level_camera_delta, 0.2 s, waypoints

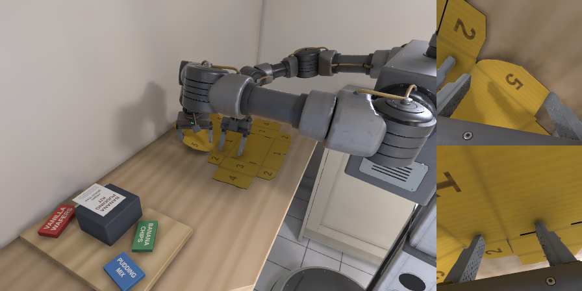R 63 593 870, -21 86 -46, 91 0 -42, 69. L -71 555 883, 4 97 24, -100 3 4, 101. Base. Camera 1517, 1 55 83, 100 -3 0

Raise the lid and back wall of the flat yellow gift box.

R500505500500500500501 L515479495500500498499 B500500500
